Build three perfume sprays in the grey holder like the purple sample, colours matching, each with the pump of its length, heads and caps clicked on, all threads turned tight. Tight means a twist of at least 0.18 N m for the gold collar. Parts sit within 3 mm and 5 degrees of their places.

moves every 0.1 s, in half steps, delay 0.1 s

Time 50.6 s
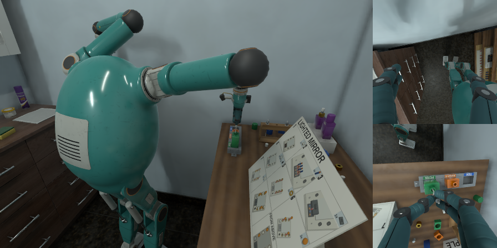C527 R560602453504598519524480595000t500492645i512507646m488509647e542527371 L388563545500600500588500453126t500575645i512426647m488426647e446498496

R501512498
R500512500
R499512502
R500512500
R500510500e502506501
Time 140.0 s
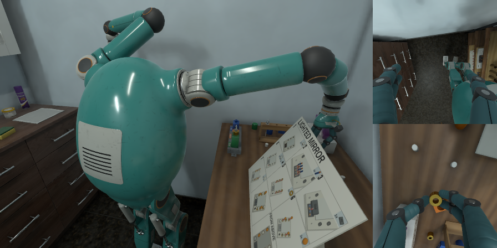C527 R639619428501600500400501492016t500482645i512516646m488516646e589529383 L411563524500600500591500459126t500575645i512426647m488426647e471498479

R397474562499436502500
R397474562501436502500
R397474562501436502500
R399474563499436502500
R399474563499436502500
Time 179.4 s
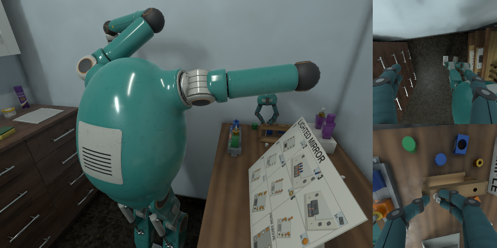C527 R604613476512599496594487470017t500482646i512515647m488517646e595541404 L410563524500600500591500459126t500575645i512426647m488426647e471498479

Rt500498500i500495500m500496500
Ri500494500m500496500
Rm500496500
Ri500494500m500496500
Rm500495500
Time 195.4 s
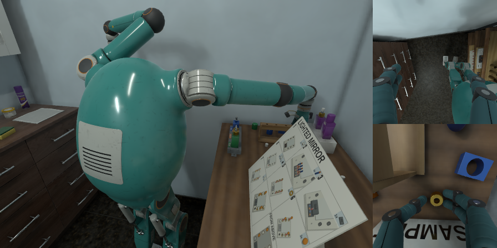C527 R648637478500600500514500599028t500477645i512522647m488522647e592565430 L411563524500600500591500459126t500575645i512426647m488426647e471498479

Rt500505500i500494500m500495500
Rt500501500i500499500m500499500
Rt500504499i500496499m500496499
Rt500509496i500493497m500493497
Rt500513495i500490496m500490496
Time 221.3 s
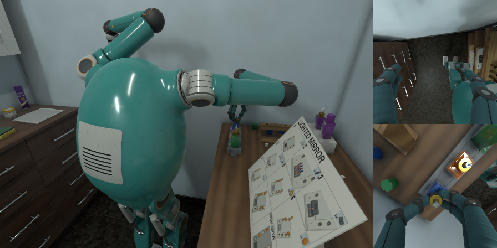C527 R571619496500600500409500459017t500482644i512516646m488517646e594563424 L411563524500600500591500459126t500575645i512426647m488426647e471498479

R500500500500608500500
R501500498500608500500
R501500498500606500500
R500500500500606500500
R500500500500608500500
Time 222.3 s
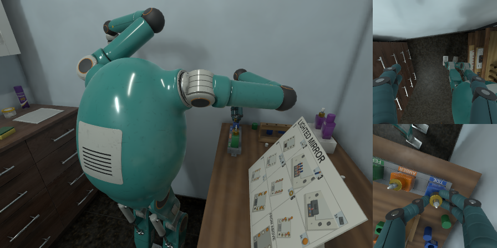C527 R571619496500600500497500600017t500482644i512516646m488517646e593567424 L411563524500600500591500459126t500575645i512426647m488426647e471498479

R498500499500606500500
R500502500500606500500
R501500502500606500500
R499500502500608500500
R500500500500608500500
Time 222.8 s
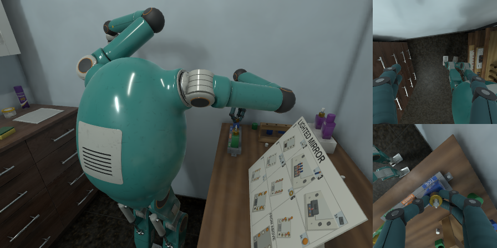C527 R571619496500600500581500558017t500482644i512516646m488517646e592569424 L411563524500600500591500459126t500575645i512426647m488426647e471498479

R500500500500606500500
R499500502500606500500
R499500502500604500500
R500500500500598500500e499506504
R500500500498586499500
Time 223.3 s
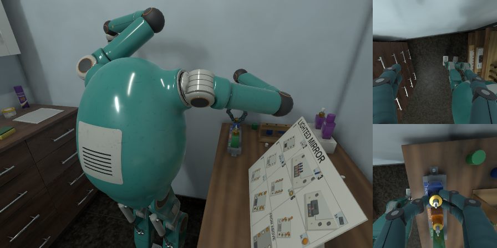C527 R571620496500600500594500465017t500482644i512516646m488517646e591573424 L411563524500600500591500459126t500575645i512426647m488426647e471498479

R500498500498568499500
R500498500501550498500
R500500500501528498500
R500500500500510500500
hold
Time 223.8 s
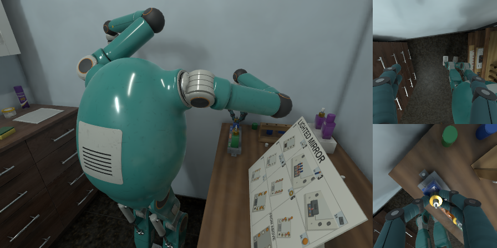C527 R571620496500600500561500421017t500482644i512516646m488517646e591574425 L411563524500600500591500459126t500575645i512426647m488426647e471498479

hold
Rt500506498i500496499m500494498
Rt500502500i500499500m500498500
Rt500499500i500501500m500501500
Rt500498500i500502500m500502500
Rt500498500i500503500m500503500
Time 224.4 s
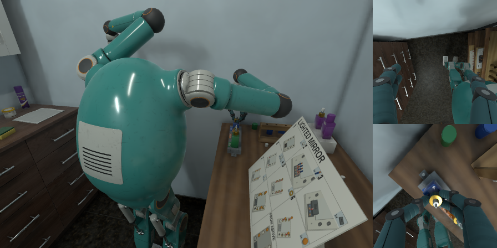C527 R571619496500600500561500421019t500481645i512517646m488518647e591574425 L411563524500600500591500459126t500575645i512426647m488426647e471498479

hold
hold
hold
R500500500500496500500
R500500500500478500500
R500500500500458500500
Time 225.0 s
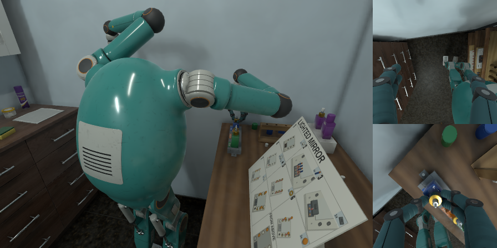C527 R571619496500600500563500422023t500479645i512519647m488520647e591574425 L411563524500600500591500459126t500575645i512426647m488426647e471498479

R498500499500438500500
R498500499500420500500
R500500500499408502500i500501500
R501500498499400502500t500499500i500502500m500501500
R501500498500398500500
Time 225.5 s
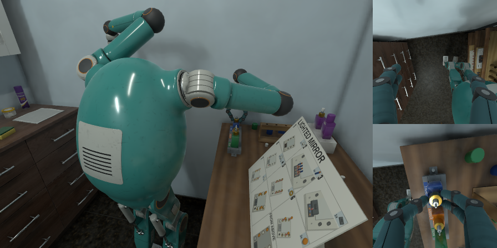C527 R571619496500600500598500479024t500479645i512520647m488520647e591572425 L411563524500600500591500459126t500575645i512426647m488426647e471498479

R500500500502398501500
R500500500502398501500t500499500
R501500498500396500500
R501500498500396500500
R500500500499398502500
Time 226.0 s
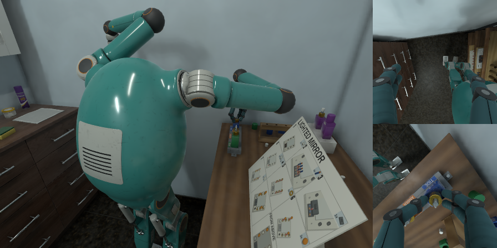C527 R571619496500600500573500568026t500478645i512521647m488521647e592569424 L411563524500600500591500459126t500575645i512426647m488426647e471498479

R502500501500398500500e502484501
R502500501500396500500
R500498500500396500500
R501502498498398499500
R502500501500406500500
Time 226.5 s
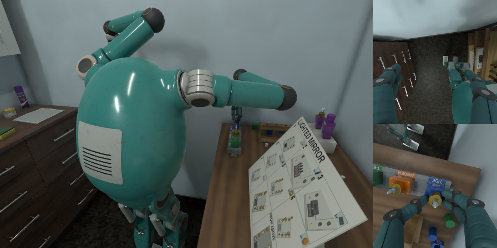C527 R571619496500600500488500599026t500478645i512521647m488521647e593566424 L411563524500600500591500459126t500575645i512426647m488426647e471498479

R502500501499416502500
R500500500499432502500
R500500500500450500500
R500500500500472500500
hold
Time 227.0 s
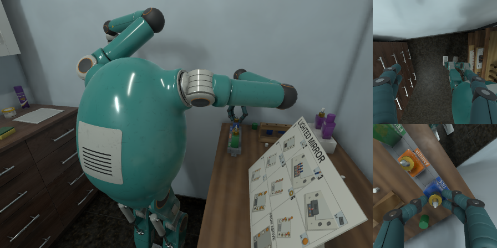C527 R571620496500600500432500573026t500478645i512521647m488521647e593565424 L411563524500600500591500459126t500575645i512426647m488426647e471498479

hold
Rt500504500i500495500m500495500
hold
Rt500504500i500495500m500495500
Rt500501500i500495500m500495500
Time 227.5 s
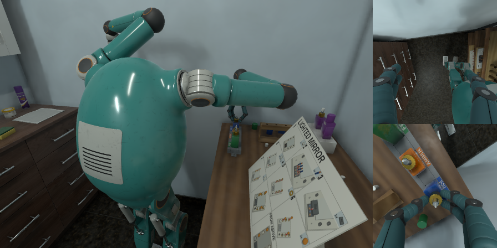C527 R571619496500600500430500572020t500480645i512518647m488518647e593564424 L411563524500600500591500459126t500575645i512426647m488426647e471498479

Ri500499500m500499500
Rt500510496i500493497m500492497
Rt500519492i500487494m500487494
Rt500524489i500483492m500482492
R500500500500504500500t500522490
R500498500500520500500i500483493
R500498500500542500500
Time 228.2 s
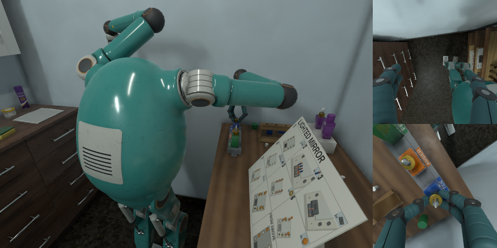C527 R571620496500600500433500574015t500483645i512516646m488515646e593565424 L411563524500600500591500459126t500575645i512426647m488426647e471498479

R500500500501564498500
R498500499501580498500
R498500499500590500500
R499500502500596500500e500502500
R499500502500600500500
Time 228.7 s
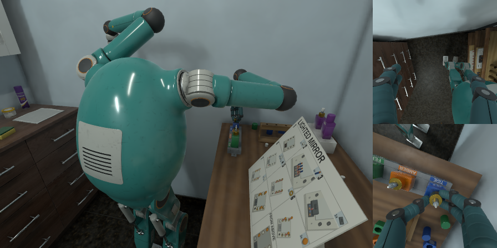C527 R571620496500600500493500600015t500483645i512516646m488515646e593566424 L411563524500600500591500459126t500575645i512426647m488426647e471498479

R498500499500600500500
R498500499500600500500
R500500500500594500500
R500500500500570500500
R500500500500546500500
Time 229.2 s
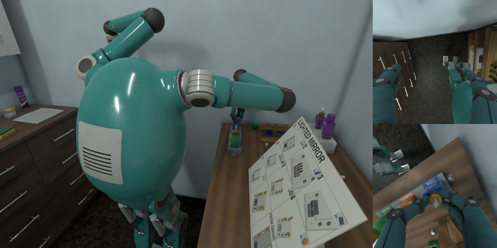C527 R571620496500600500573500569015t500483644i512516646m488515646e592568424 L411563524500600500591500459126t500575645i512426647m488426647e471498479

R500500500500534500500
R499498502499532498500
R499498502499532498500
R500500500500532500500
R500500500502534501500
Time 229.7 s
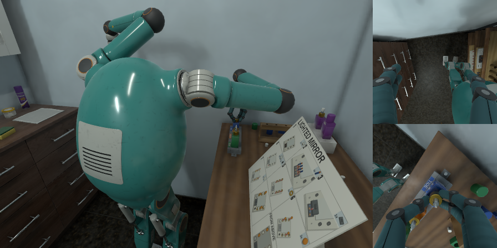C527 R571620496500600500591500542015t500483644i512516646m488515646e592569425 L411563524500600500591500459126t500575645i512426647m488426647e471498479

R500500500500534500500
R500500500500532500500
R500500500500532500500
R500500500500532500500
R500498500500532500500
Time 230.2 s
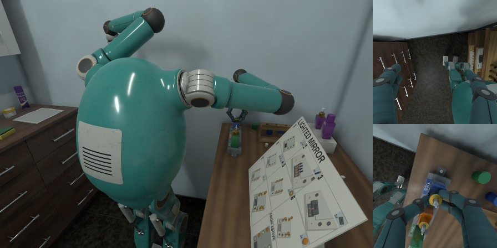C527 R570620496500600500599500513015t500483645i512516646m488515646e592571424 L411563524500600500591500459126t500575645i512426647m488426647e471498479

R500498500500532500500
R500500500500532500500
R500500500500534500500
R500500500500532500500
R500500500500524500500
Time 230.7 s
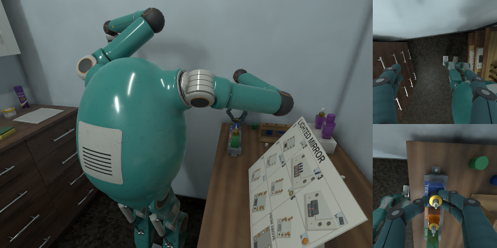C527 R570620496500600500599500483015t500483645i512514646m488516646e591572424 L411563524500600500591500459126t500575645i512426647m488426647e471498479

R500500500500514500500i500486494
R500500500500512500500
R500500500500512500500
R500498500500512500500
R500498500500510500500
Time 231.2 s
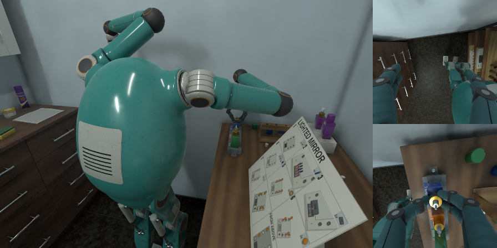C527 R571620496500600500595500470014t500483645i512513645m488516646e591572424 L411563524500600500591500459126t500575645i512426647m488426647e471498479

R500500500500512500500
R500500500500512500500i500488495m500481492
R501500498500512500500e502494501
R501500498500512500500
R500498500500512500500
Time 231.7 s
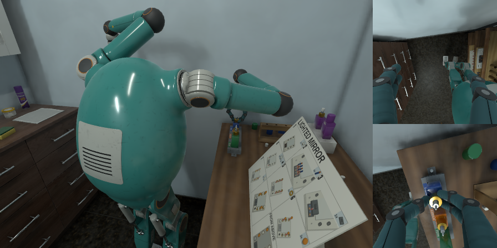C527 R571620496500600500592500461014t500483645i512513645m488517646e591572425 L411563524500600500591500459126t500575645i512426647m488426647e471498479

R500498500500512500500
R500500500500512500500
R500500500500512500500
R500500500500500500500
hold
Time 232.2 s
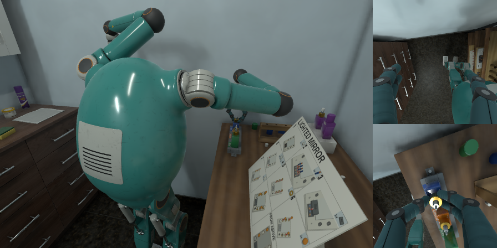C527 R571620496500600500588500453014t500483645i512512645m488517646e591572425 L411563524500600500591500459126t500575645i512426647m488426647e471498479

hold
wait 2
R500500500500504500500
R500500500500508500500
R500500500500510500500
R500500500500510500500
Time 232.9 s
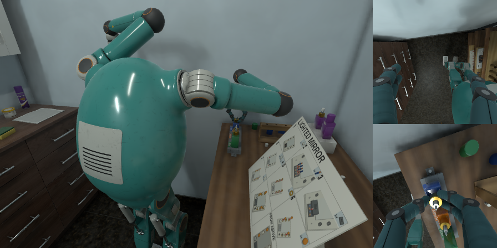C527 R571620496500600500588500453014t500483644i512512645m488517646e591572425 L411563524500600500591500459126t500575645i512426647m488426647e471498479

Ri500490496m500480492
hold
hold
R499500498500506500500
R501500498500510500500
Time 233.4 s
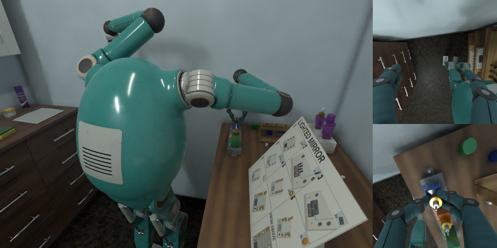C527 R571620496500600500587500450014t500483644i512512645m488517646e591573425 L411563524500600500591500459126t500575645i512426647m488426647e471498479

R500500500500512500500
R500500500500512500500i500492497m500478491
R500500500500508500500
hold
hold
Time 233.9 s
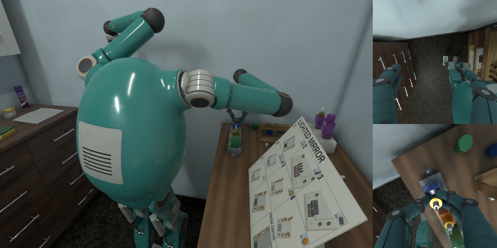C527 R571620496500600500582500443013t500484644i512510645m488518647e591573425 L411563524500600500591500459126t500575645i512426647m488426647e471498479

R498500499500508500500
R498500499500514500500i500494498m500477490
R500500500500516500500
R500500500500514500500
R498500499500510500500
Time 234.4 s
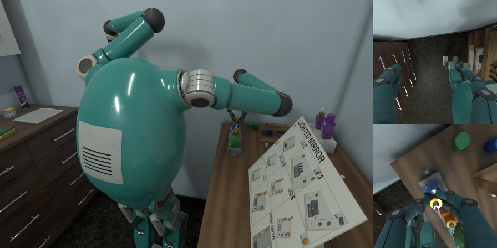C527 R571620496500600500577500436012t500484644i512509645m488518647e591573425 L411563524500600500591500459126t500575645i512426647m488426647e471498479

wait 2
Rt500515493i500497499m500481493
Rt500505498i500499500m500493498
Rt500499500i500501500m500501500
Rt500498500i500502500m500502500
Rt500497500i500503500m500503500
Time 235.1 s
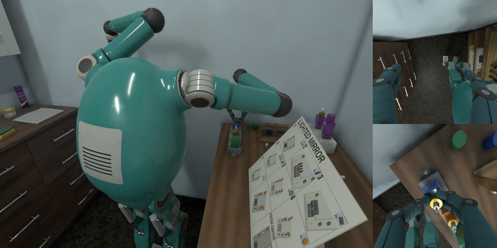C527 R571619496500600500574500433015t500483644i512510645m488520647e591573425 L411563524500600500591500459126t500575645i512426647m488426647e471498479

Rt500496500i500504500m500503500
Rt500496500i500504500
Ri500503500
Ri500502500
Rt500501500m500499500
